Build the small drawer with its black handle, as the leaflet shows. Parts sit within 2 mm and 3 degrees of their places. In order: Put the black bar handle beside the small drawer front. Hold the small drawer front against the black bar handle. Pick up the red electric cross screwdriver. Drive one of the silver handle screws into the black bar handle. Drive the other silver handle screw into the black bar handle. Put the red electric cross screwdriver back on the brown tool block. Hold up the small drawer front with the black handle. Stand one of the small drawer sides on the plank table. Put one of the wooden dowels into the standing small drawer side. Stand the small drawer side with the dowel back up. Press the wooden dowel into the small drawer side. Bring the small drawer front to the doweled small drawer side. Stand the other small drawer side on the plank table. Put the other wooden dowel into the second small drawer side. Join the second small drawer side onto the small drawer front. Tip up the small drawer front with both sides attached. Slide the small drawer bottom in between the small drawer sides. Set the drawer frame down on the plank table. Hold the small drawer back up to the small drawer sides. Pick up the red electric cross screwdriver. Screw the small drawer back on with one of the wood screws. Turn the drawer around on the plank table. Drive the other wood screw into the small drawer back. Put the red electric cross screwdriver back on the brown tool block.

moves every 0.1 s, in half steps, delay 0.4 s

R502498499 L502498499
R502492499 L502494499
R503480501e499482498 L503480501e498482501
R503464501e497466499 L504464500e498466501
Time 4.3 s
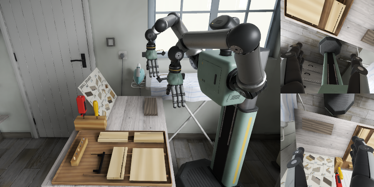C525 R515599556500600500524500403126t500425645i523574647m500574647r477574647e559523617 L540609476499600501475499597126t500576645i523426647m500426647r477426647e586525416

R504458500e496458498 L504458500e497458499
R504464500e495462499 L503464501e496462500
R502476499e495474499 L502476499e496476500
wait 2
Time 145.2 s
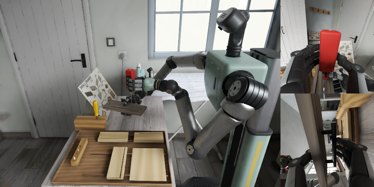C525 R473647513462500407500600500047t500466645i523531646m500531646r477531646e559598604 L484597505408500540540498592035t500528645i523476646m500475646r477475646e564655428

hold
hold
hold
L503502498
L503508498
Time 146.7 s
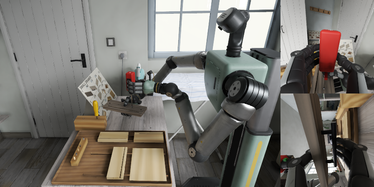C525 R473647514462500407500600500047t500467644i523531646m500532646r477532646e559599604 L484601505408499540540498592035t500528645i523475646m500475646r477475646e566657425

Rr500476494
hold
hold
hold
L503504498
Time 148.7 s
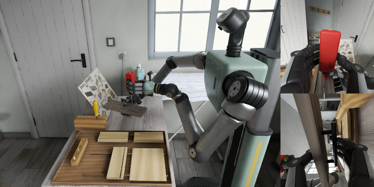C525 R473647514462500407499600501047t500468644i523532646m500533646r477533647e559599604 L484602505408499540540498592035t500528645i523475646m500475646r477475646e567657425

hold
hold
Rm500476493
hold
Rt500533488 L502506496
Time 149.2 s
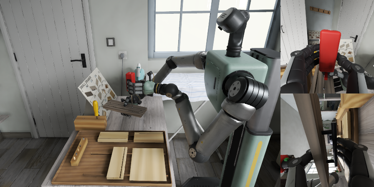C525 R473647514462500407499600501047t500468644i523532646m500533646r477533647e559599604 L484602505408499540540498592035t500528645i523475646m500475646r477475646e567657425

hold
hold
L503504498
hold
hold
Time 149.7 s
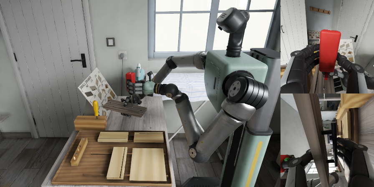C525 R473647514462500407499600501047t500468644i523532646m500533646r477534647e559599604 L484602504408499540540498592035t500528645i523475646m500475646r477475646e567657425

hold
hold
hold
L503506498
hold
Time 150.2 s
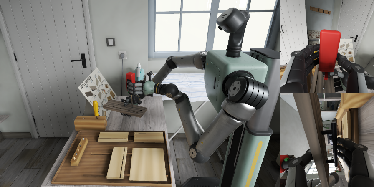C525 R473647513462500407499600501047t500468644i523532646m500533646r477534647e559599604 L484602504408499540540498592035t500528645i523475646m500475646r477475646e567657425

hold
hold
hold
hold
hold
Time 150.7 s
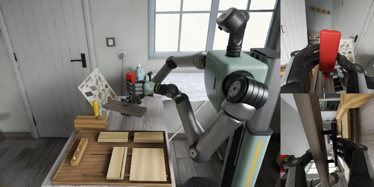C525 R473647514462500407499600501047t500468644i523532646m500533646r477534647e559599604 L484602504408499540540498592035t500528645i523475646m500475646r477475646e567657425

hold
hold
L502506499
hold
hold
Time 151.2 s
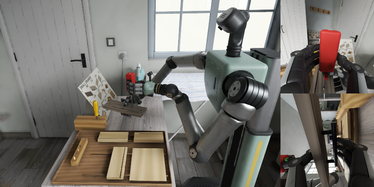C525 R473647514462500407499600501047t500468644i523532646m500533646r477534647e559599604 L484602504408499540540498592035t500528645i523475646m500475646r477475646e567657424

hold
hold
hold
hold
hold
